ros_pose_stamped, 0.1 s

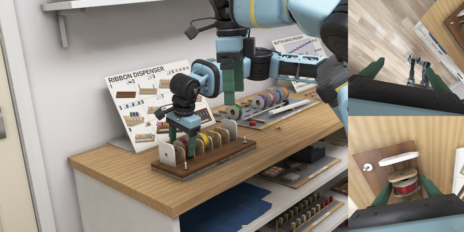R 631 -43 62, 17 -13 -98, 84 -50 21, 76. L 393 284 319, 0 0 -100, 0 -100 0, 110. Base. Camera 240 1131 523, 32 -91 -28, -95 -30 -8
right_pose: {position: {x: 0.6313, y: -0.0429, z: 0.0625}, orientation: {x: 0.864, y: 0.493, z: 0.042, w: 0.097}}
right_gripper: {position: 0.0758}
left_pose: {position: {x: 0.3932, y: 0.2840, z: 0.3192}, orientation: {x: -1.000, y: 0.000, z: 0.000, w: 0.000}}
left_gripper: {position: 0.1100}
base: {forward: 0.0000, left: 0.0000, turn_left: 0.000}

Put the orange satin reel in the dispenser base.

right_pose: {position: {x: 0.6309, y: -0.0419, z: 0.0855}, orientation: {x: 0.864, y: 0.493, z: 0.042, w: 0.097}}
left_pose: {position: {x: 0.3931, y: 0.2840, z: 0.3193}, orientation: {x: -1.000, y: 0.000, z: 0.000, w: 0.000}}
